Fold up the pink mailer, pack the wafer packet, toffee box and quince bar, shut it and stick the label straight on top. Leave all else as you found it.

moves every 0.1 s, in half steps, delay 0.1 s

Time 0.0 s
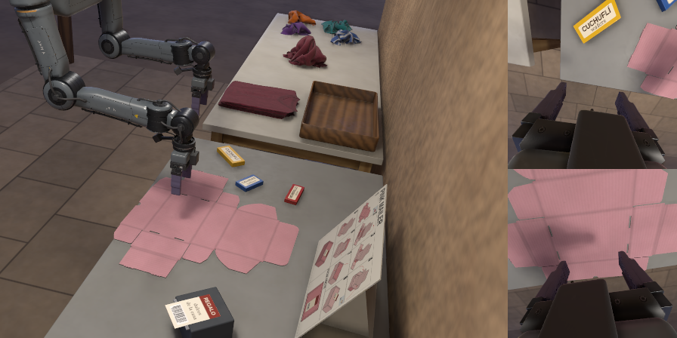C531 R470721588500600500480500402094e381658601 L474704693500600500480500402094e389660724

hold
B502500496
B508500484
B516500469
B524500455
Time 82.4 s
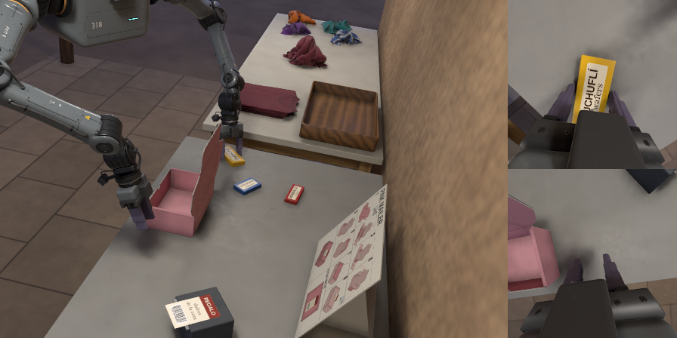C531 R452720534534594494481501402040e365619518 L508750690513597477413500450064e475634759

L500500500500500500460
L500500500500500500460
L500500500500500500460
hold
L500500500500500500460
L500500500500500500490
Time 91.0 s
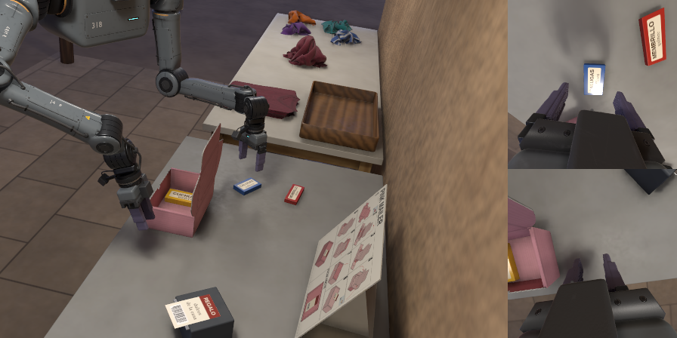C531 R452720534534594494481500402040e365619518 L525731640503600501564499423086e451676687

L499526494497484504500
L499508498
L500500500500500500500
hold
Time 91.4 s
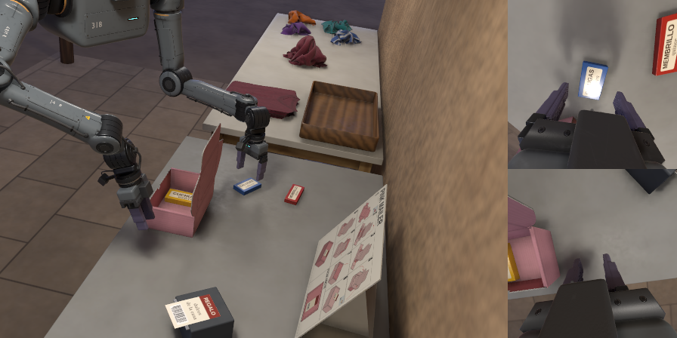C531 R452720534534594494481501402040e365619518 L525736639500600500572500430086e452676687

L501504497
L499526498
L497546499500502500492
L498556501500504500500
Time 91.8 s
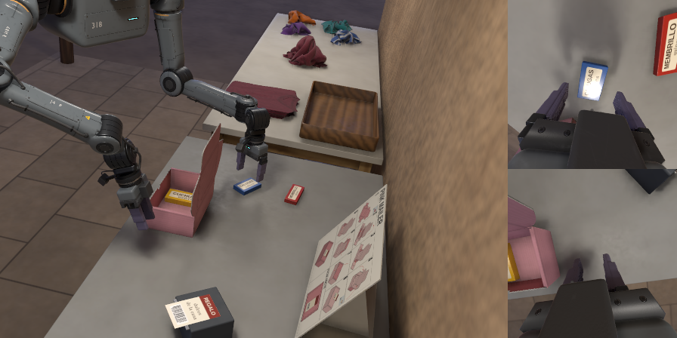C531 R452720534534594494481501402040e365619518 L525740639500600500572500430086e453676689

L500552500500502500478
L502538499
L500524500
L500512500
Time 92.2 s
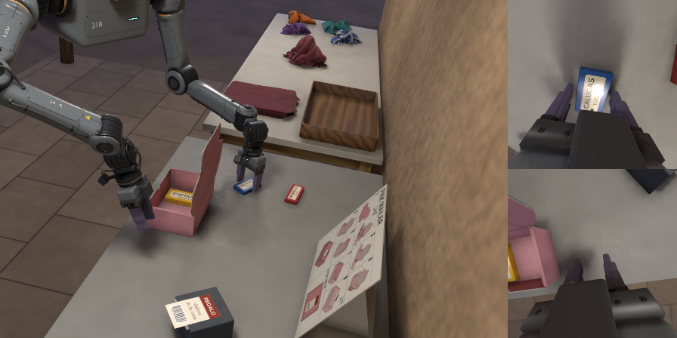C531 R452720534534594494481501402040e365619518 L525750639500600500571500429064e457675692

hold
hold
L500498500499500498460
L500500500500500500460
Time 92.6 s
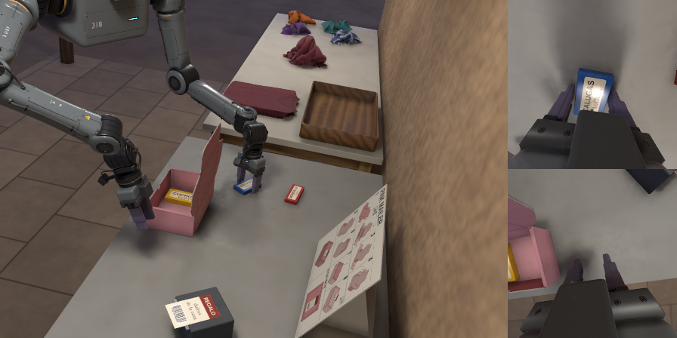C531 R452720534534594494481501402040e365619518 L525751639500600500571500429064e457675692

L500500500500500500460
hold
hold
L498500501500500500490
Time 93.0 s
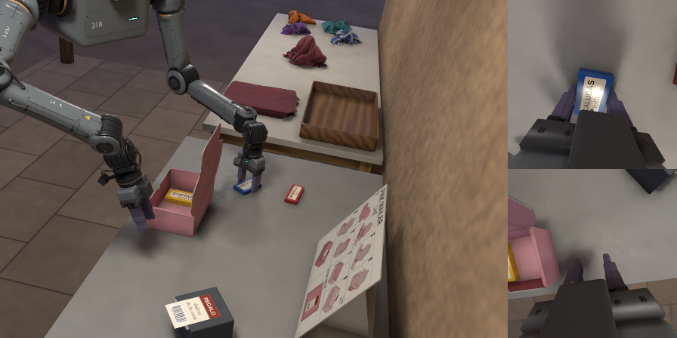C531 R452720534534594494481501402040e365619518 L525751639500600500571500429055e457675692

L498500501500500500490
L500500500500500500490
hold
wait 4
Le490502494
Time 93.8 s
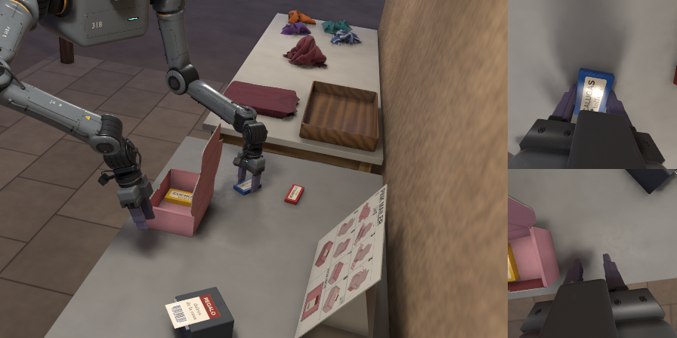C531 R452720534534594494481501402040e365619518 L525751639500600500571500429055e457675692

Le480504488
Le478504489
Le480504488
hold
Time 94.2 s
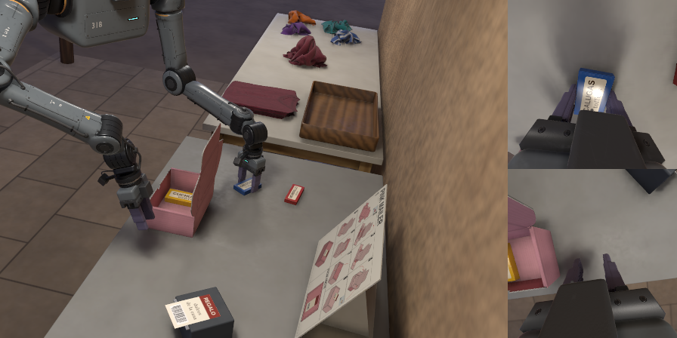C531 R452720534534594494481501402040e365619518 L525751639500600500571500429055e452676689

Le486500487
hold
Le491500482
L501490502
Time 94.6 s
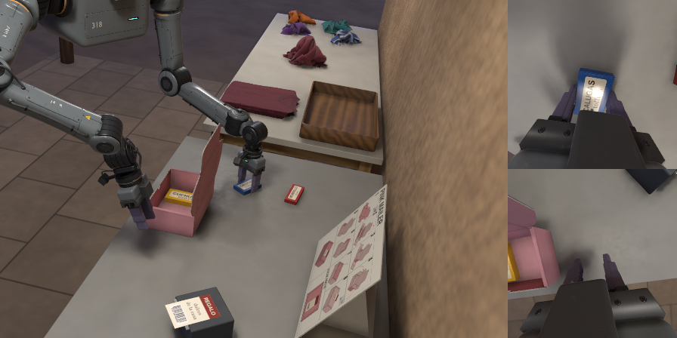C531 R452720534534594494481501402040e365619518 L525751639500600500571499429055e450676686

L499464498
L501436502500502500500
L501416502500506500500
L499402512501512502500
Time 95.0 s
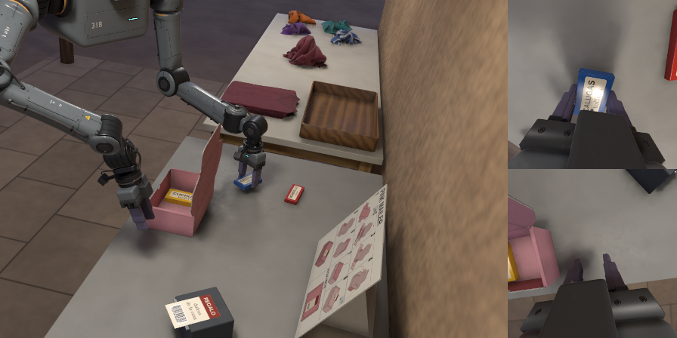C531 R452720534534594494481501402040e365619518 L525738639501600499569499428055e448676688

L494396537501520502500
L483414570500526500500
L462454604501530502500
L430486602501530502500
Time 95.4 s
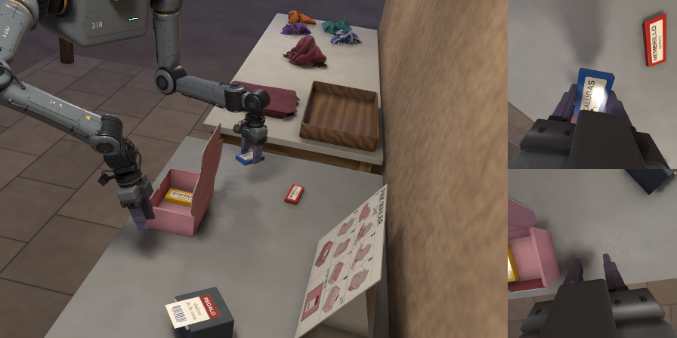C531 R453720534534594494481501402040e365619518 L521720653501600499555499416055e440677695

L392500570501528502500
L367502536503528501500
L359502515502530499500
L375502482500530500500
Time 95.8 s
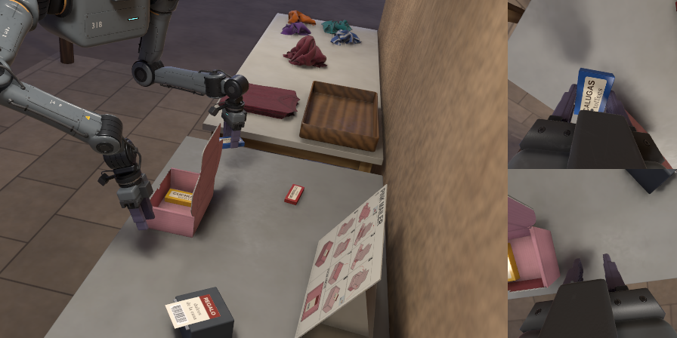C531 R452720534534594494481501402040e365619518 L498720663501600500538500407055e415672709

L408502428499528503500
L443500383499528503500
L464500363498528501500
L470500357498530501500
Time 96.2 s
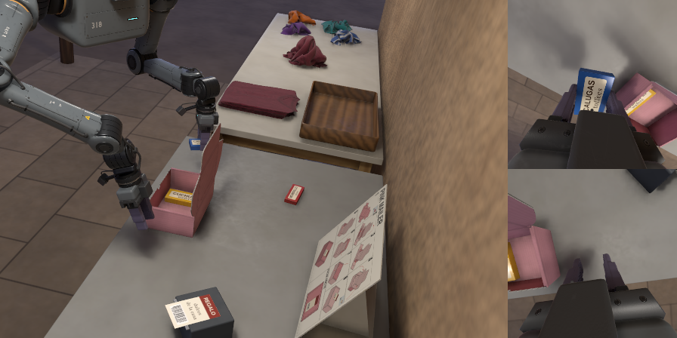C531 R453720534534594494481501402040e365619518 L479720642500600500514500401055e424673713

L474500356500530500500
L476500355500528500500
L477500354498528501500
L478500363498526501500
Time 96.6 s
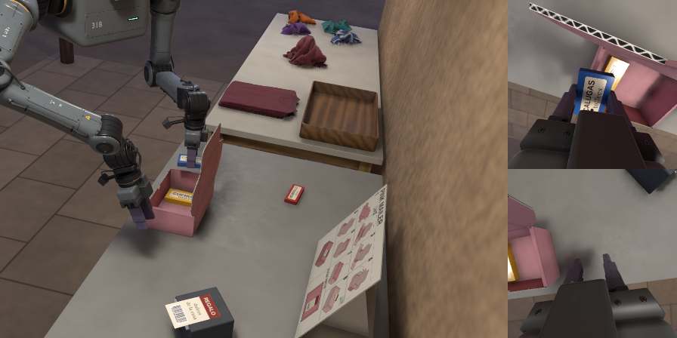C531 R453720534534594494481500402040e365619518 L473720615500600501494501400055e438677693

L479502378498522501500
L485510402498514501500
L492526432
L497530461499502498500
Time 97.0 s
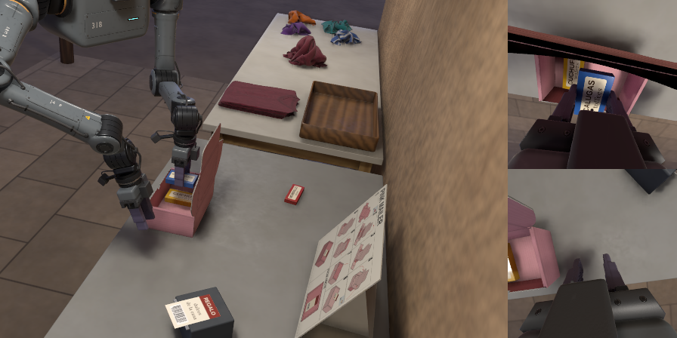C531 R452720534534594494481500402040e365619518 L469722591500600500480500402055e443675676

L499518485
L500504496
hold
hold
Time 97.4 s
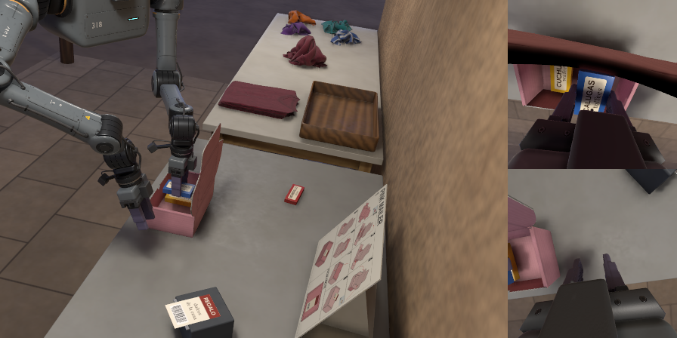C531 R452720534534594494481501402040e365619518 L469726587500600500480500402055e444675675

hold
L502526499
L502554499
L502574499
L501578497
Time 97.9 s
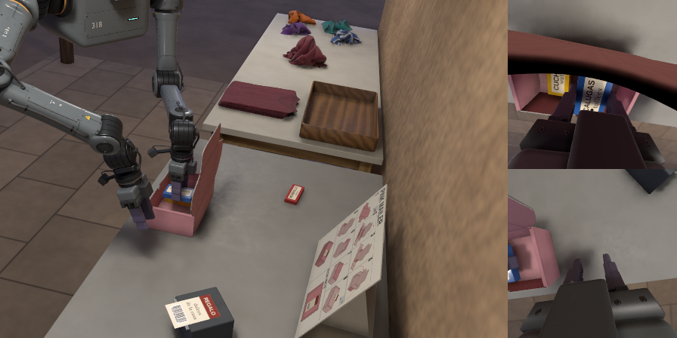C531 R452720534534594494481501402040e365619518 L469736587500600500480500402055e446674674

L502570499498498501500
L502554499
L500534500
L500520500500500500515
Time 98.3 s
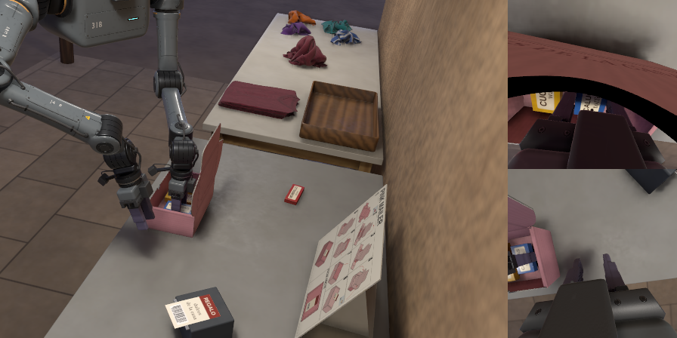C531 R452720534534594494481501402040e365619518 L469748587500600500481500402055e447674672

L500510500
hold
hold
hold
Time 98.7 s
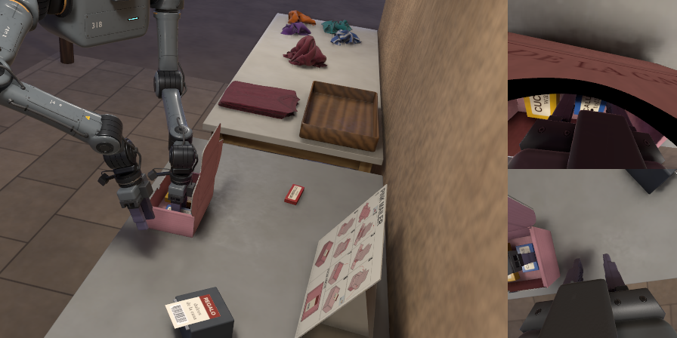C531 R452720534534594494481501402040e365619518 L469750587500600500481500402070e447674672

hold
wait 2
L500468500
L500432500
L500408500
